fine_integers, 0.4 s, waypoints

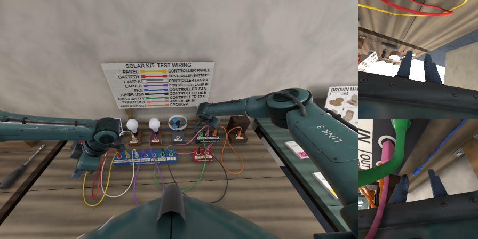R 629 -230 54, 37 -43 -82, 76 65 0, 41. L 321 335 165, -19 68 -71, -97 -26 0, 25. Base. Camera 113 -4 568, 75 -3 -66, -5 -100 0
62933,-23010,5421,10728,23421,-3352,4087,32135,33482,16548,-20152,15403,8363,2493,0,0,0

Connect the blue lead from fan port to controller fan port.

66252,-26762,2105,10076,23668,-3155,6086,32142,33480,16556,-20158,15405,8357,2493,-2,-8,0
